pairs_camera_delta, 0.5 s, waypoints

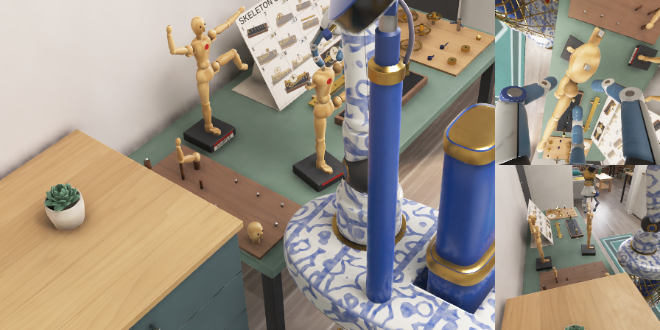R 213 -251 1875, -5 79 61, -56 -53 64, 56, tips 0 -43 147, 28 16 146, -28 16 146. Base. Camera 2121, -8 -75 -65

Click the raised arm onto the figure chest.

position x=-12 y=-48 z=-41 grip=+2 thumb thumb_x=+0 thumb_y=+6 thumb_z=+0 index index_x=+3 index_y=+2 index_z=+0 middle middle_x=-4 middle_y=+2 middle_z=+0 | base forward=+0 left=+0 turn_left=+0.0
